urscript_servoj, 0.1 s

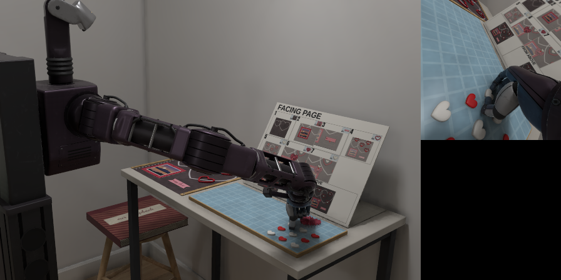R joints 73 81 -96 70 134 -46 -69, 448 -473 10, 2 1 -100, 82 57 2, 9, tips 14 23 90, 15 52 91, 6 37 59, -8 34 53, -18 33 48. Torso joints 598. Base. Camera -481 -1122 564, 67 69 -27, 72 -69 1
servoj([1.2792, 1.4163, -1.6809, 1.2295, 2.3354, -0.8076, -1.1958])
rq_move(227)
set_thumb([0.014, 0.023, 0.090])
set_index([0.015, 0.052, 0.091])
set_middle([0.006, 0.037, 0.059])
set_ring([-0.008, 0.034, 0.053])
set_little([-0.018, 0.033, 0.048])
set_torso([0.598])
set_base([0.000, 0.000, 0.0000])

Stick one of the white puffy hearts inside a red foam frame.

servoj([1.2777, 1.4156, -1.6813, 1.2278, 2.3380, -0.8073, -1.1988])
rq_move(255)
set_thumb([0.014, 0.026, 0.089])
set_index([0.015, 0.047, 0.090])
set_middle([0.006, 0.037, 0.057])
set_ring([-0.008, 0.034, 0.051])
set_little([-0.017, 0.033, 0.047])
set_base([0.000, 0.000, -0.0002])
